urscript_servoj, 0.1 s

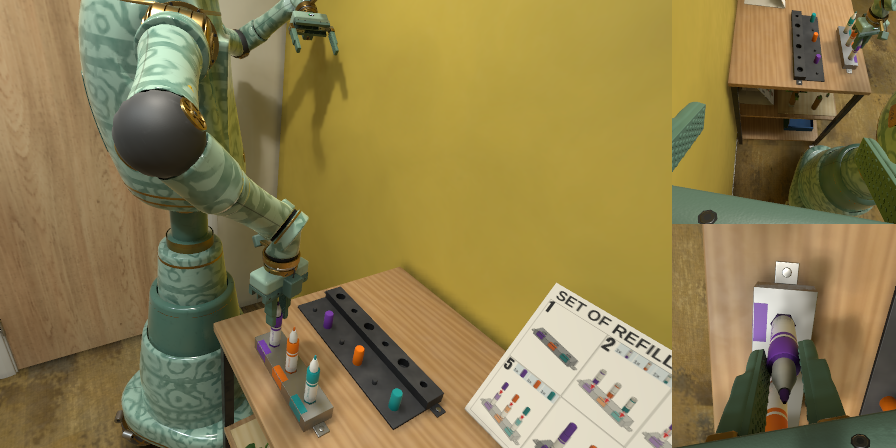R joints -4 82 -47 120 65 -61 116, 203 -401 107, 0 0 -100, 79 61 0, 23. L joints 54 71 -20 119 -87 98 -61, 361 243 564, 16 -75 -64, -98 -18 -3, 110. Torso joints 495. Base. Camera 121 -985 636, 26 85 -46, 97 -23 12
servoj([-0.0723, 1.4237, -0.8262, 2.0934, 1.1391, -1.0618, 2.0333]) # right
rq_move(203) # right
servoj([0.9430, 1.2466, -0.3489, 2.0703, -1.5159, 1.7157, -1.0719]) # left
rq_move(0) # left
set_torso([0.495])
set_base([0.000, 0.000, 0.0000])

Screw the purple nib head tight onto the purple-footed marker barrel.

servoj([-0.1000, 1.4219, -0.7966, 2.0948, 1.1372, -1.0627, 2.5200]) # right
rq_move(210) # right
servoj([0.9413, 1.2479, -0.3478, 2.0704, -1.5147, 1.7150, -1.0727]) # left
